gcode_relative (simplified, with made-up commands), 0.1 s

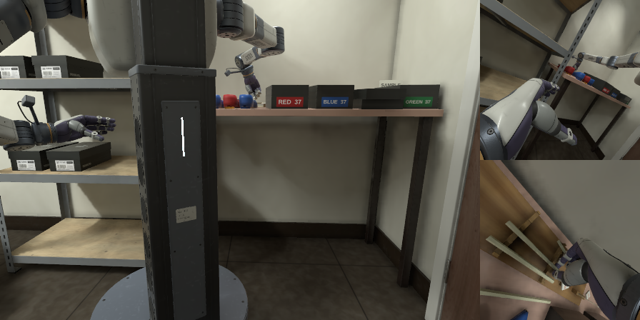R 561 -634 848, -43 -10 -90, 75 -60 -29, 0, tips 15 37 125, 16 56 127, 6 44 74, -10 40 66, -21 39 59. L 237 123 764, -30 -93 -23, -87 36 -34, 96, tips 15 12 123, 21 -106 124, 4 -106 125, -13 -107 122, -28 -104 102. Base. Camera -727 171 854, 85 -47 -21, -49 -87 0

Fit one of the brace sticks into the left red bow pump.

T1 G91 G1 X0.0 Y0.9 Z1.1 A0.0 B0.0 C0.5 S0.0
T1 M100 (thumb) 0.1 3.1 -0.8
T1 M100 (index) 1.2 -2.5 -0.9
T1 M100 (middle) 0.0 0.0 -1.0
T1 M100 (ring) 0.0 0.0 -1.0
T1 M100 (little) 1.0 0.0 -2.0
